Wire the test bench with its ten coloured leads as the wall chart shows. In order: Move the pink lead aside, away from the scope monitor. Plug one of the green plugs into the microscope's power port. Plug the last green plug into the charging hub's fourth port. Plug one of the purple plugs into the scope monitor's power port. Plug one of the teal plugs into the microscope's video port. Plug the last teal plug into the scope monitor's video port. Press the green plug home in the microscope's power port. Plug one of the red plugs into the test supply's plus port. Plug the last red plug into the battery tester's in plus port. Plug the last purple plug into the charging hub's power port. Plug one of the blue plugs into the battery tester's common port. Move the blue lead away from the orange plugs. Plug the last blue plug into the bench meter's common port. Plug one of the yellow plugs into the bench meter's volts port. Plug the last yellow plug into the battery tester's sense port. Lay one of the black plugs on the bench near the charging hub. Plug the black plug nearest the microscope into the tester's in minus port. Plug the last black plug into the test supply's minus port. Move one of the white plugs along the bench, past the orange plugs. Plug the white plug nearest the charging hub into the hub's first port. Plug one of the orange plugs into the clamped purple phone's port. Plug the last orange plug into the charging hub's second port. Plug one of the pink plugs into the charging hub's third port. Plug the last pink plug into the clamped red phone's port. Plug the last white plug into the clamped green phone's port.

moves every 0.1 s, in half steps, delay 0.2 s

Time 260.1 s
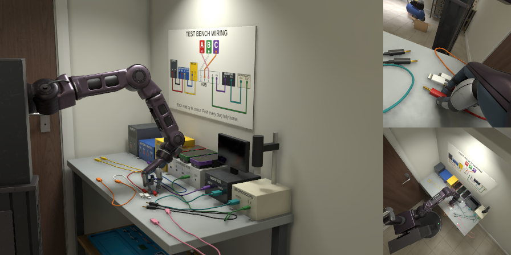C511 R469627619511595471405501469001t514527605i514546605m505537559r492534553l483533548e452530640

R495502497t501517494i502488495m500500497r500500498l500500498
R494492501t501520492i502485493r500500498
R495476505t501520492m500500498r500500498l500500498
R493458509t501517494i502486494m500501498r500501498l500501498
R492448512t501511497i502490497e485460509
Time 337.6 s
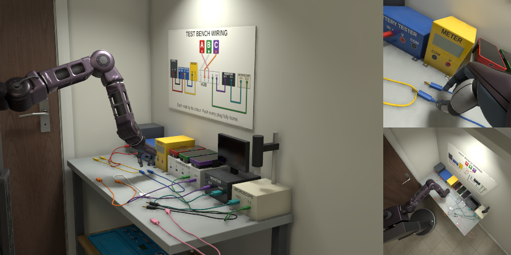C511 R455620676484595526585500552010t513523604i513555605m505537562r492534555l482533550e417519661

R493526505
R496520503
R498516500
hold
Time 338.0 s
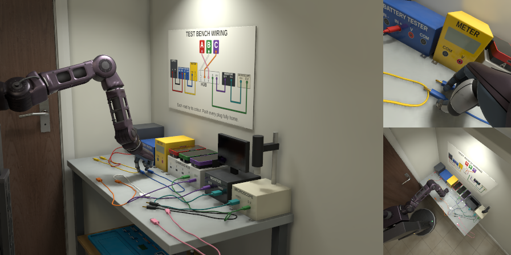C511 R453625679484595526585500552010t513523604i513555605m505537562r492534555l482533550e418523661

hold
Rt500504500i500495500
hold
R498504500i500495500
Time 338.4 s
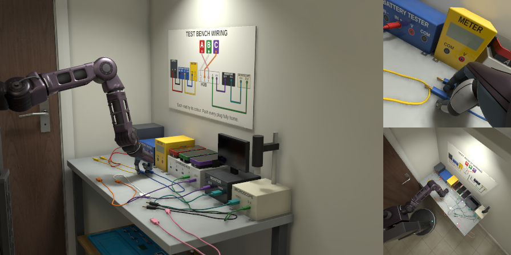C511 R453628680484595526585500552010t513524604i513555605m505537562r492534555l482533550e419525661

Rt500503501i501494500
R496504499500500502500t500503501i501493500
Rt500504500i501492499
Rt500506500i501491499
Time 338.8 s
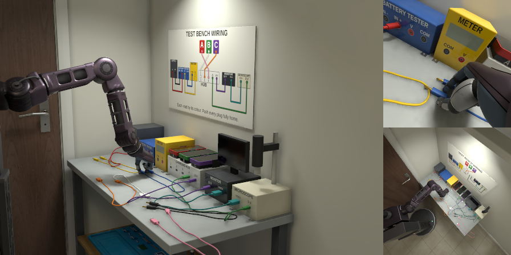C511 R453628680485595527585499552005t513527604i513553606m505537562r492534555l482533550e419525661

Rt500504499i501493498
Rt501508497i502489496m500500499r500500499l500500499
Rt501512495i503485494m500500497r500500497l501500498
Rt501513495i502487494
